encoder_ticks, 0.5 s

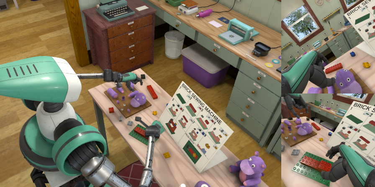R joints 29 43 -47 109 45 -50 38, 442 -57 75, -9 39 -92, 95 30 4, 50, tips 15 14 125, 23 79 126, 6 79 125, -10 40 66, -22 39 60. L joints 29 57 -40 106 27 -36 46, 556 238 139, 38 -16 -91, -91 9 -39, 33, tips 15 -14 125, 15 -80 125, 7 -44 74, -10 -40 66, -22 -39 60. Torso joints 308. Base. Camera -124 -786 1254, 41 59 -69, 82 -58 -1
2373,2532,1517,3291,2562,1475,2475,50,15,14,125,23,79,126,6,79,125,-10,40,66,-22,39,60,2380,2698,1597,3250,2350,1635,2576,33,15,-14,125,15,-80,125,7,-44,74,-10,-40,66,-22,-39,60,308,0,0,2048

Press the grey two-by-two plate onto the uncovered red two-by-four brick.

2373,2532,1516,3291,2563,1476,2475,72,15,-12,123,16,105,124,6,44,78,-10,40,65,-21,39,60,2380,2698,1597,3250,2349,1635,2576,33,15,-14,124,15,-80,125,7,-44,73,-10,-40,66,-21,-39,59,308,0,0,2048
